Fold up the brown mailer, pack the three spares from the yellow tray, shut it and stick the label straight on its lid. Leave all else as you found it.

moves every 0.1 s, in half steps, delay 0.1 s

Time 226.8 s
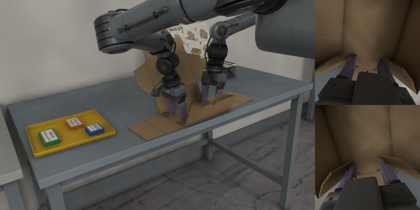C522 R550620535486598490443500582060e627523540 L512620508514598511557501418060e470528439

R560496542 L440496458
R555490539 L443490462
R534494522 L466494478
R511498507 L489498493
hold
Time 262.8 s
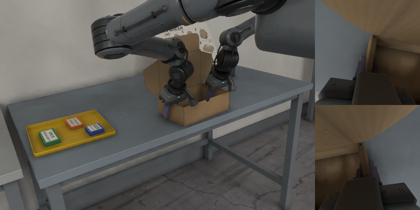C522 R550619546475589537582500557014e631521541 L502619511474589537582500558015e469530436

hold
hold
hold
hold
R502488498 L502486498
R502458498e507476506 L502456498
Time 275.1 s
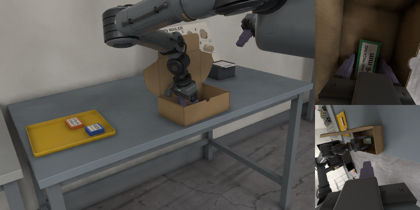C522 R581563551437564456553577537000e682503532 L526618516519596518558504419070e474524446

L489412493500496500510e479446493
L461428475500486500500
L427452453498474500500
L404476435498466500500
L393494431500464498500
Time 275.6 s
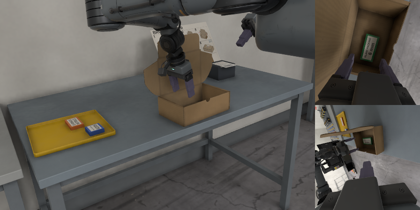C522 R581563551437564456553577537000e682503532 L517597511517596521567504425080e465513437

L391502430500462498500
L390502432498462498500e462490395
L386504441498460498500e474488408
L379506456498456500500e482494418
L375510474498452500500e490500442
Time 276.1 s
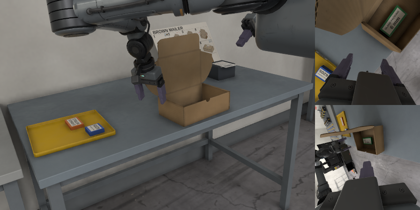C522 R581563551437564456553577537000e682503532 L486596492510596525589503455080e453511408

L370512495500450498500e495498466
L371516518500448498500
L372518532500448500500
L377520538500450500500
L377520538500450500500
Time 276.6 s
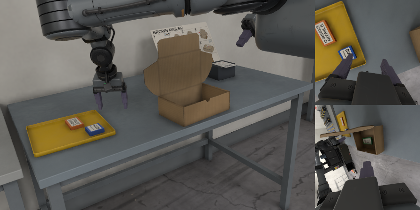C522 R581563551437564456553577537000e682503532 L450600491499596527600501502080e452512402

L377520538498450500500
L382518539500452500500
L402514535500458500500
L427512524500468500500
L462506514500484502500
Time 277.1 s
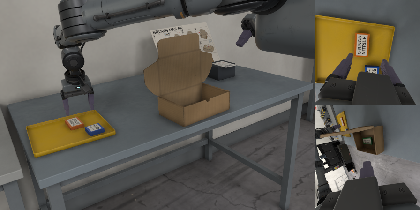C522 R581563551437564456553577537000e682503532 L418606500489597523589500546080e457516421

L490502506500496502500
hold
hold
hold
hold
L500502500
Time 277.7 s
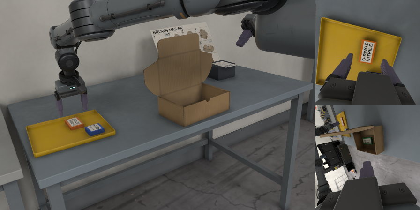C522 R581563551437564456553577537000e682503532 L413606502486597522585500552080e460517427

hold
hold
hold
L499520506
L495542511
L497548514
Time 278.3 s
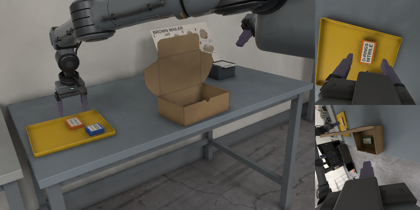C522 R581563551437564456553577537000e682503532 L412608502486597522585500552080e461518429

L495544513500500500497
L494544509e544526551
L494536507e546526549
L497518505e534518532
L499504504500500500497e514506511
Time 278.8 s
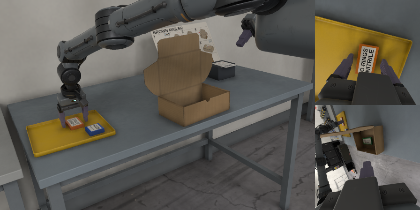C522 R581563551437564456553577537000e682504532 L411620505487597522585500552077e472526443

Le502500500
L498500500500500502497e500500500
hold
L502500500500500500497
hold
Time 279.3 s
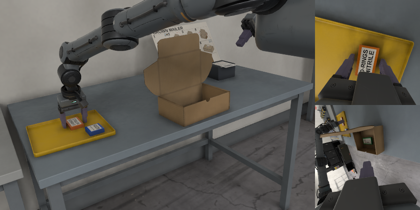C522 R581563551437564456553577537000e682503532 L411621506486597522585500552071e474527444

L498500500500500500497
hold
L502500500500500500497
hold
L498500500500500500497
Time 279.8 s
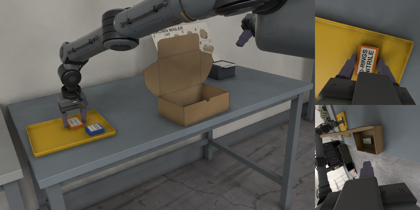C522 R581563551437564456553577537000e682503532 L411621506486597522585500552062e474527444

L500500500
L502500500500500500497
hold
L500500500500500500497
hold
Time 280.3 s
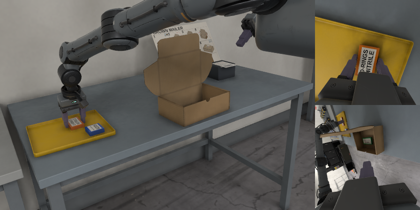C522 R581563551437564456553577537000e682503532 L411621506486597522585500552056e473527444

L500500500500500500497
L500500500
L500500500500500500497
hold
hold
L500468500
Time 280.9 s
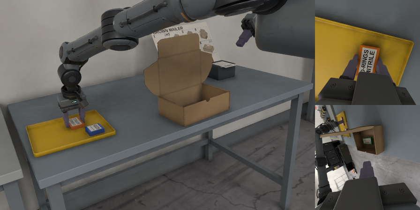C522 R581563551437564456553577537000e682503532 L411621506486597522585500552051e473527444

L504434499
L514412491500508500500e429436416
L540416485500518500500e437444408
L578446473500530500500e449478400
L604472466500540500500e463502401
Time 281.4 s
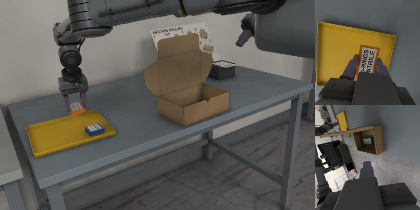C522 R581563551437564456552577537000e682503532 L418603504488596523590501544051e459515427

L616486461500546500500e474502414
L622488460500548500500e482496426
L626490459500550500500e487496440
L629492457500550500500e491494451
L632494462500550498500
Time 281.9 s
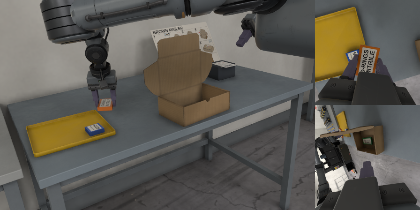C522 R581563551437564456553577537000e682503532 L450598493497596527600503501051e453514404

L631494474500550500500
L628496494500550500500
L627496517498548500500
L621498538498544500500
L613498554500540500500e522502591
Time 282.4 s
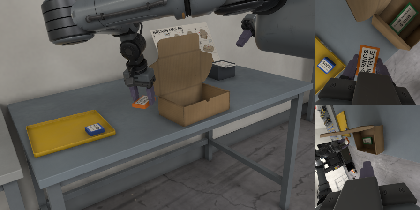C522 R581563551437564456553577537000e682503532 L486597491509596525590504456051e453515405

L607500561500538500500
L602500566500536500500
L602500566500536500500
L600502564500536500500
L582524553500528500500
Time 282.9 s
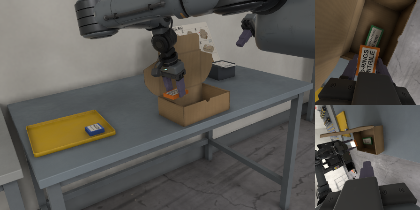C522 R581563551437564456553577537000e682503532 L515597509516596520568504427051e462517432

L559552538502520500500
L532570520502512500500e531530527
L509574504e518530510
L498562500
L498544498
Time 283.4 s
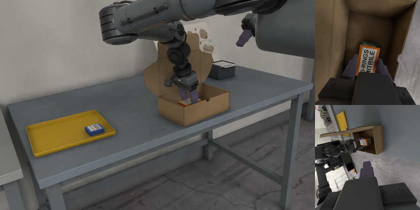C522 R581563551437564456553577537000e682503532 L526612516519597518558504418051e473523445

L498524500
hold
hold
hold
hold
hold
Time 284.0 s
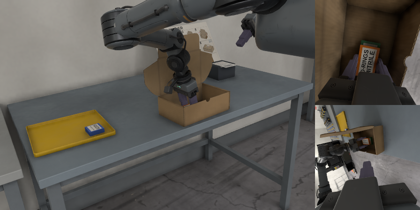C522 R581563551437564456553577537000e682503532 L526617516519596519558504419051e474527445

L500500500500500500516
hold
hold
hold
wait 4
L500468500
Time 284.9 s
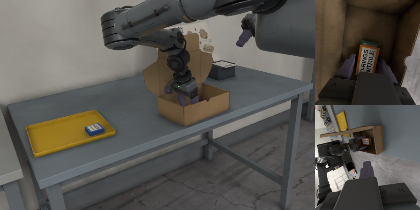C522 R581563551437564456553577537000e682503532 L526617516519596519558504419067e474527445

L498434500500500500517
L491416496500496500500
L477416485498492500500
L445442463498482500500
L412474443500470500500e442478421
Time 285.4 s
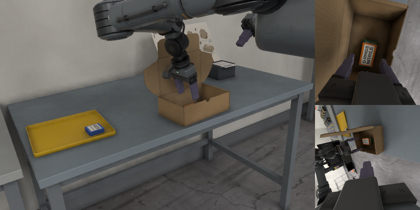C522 R581563551437564456553577537000e682503532 L523600515518596519560504420080e469519442

L397494431498464498500
L395498431498462498500
L396502433500462500500
L396502435500462500500
L388506442498456498500
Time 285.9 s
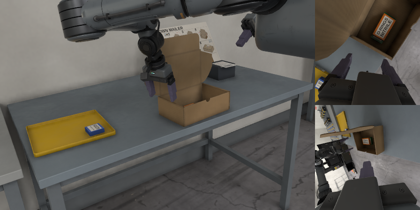C522 R581563551437564456553577537000e682503532 L496596497512596524583504445084e455516416

L384510451498450498500
L389514467500446498500e491492439
L396518481500442498500e496496462
L401520492498442500500e499502485
L406520499498442500500e500506498
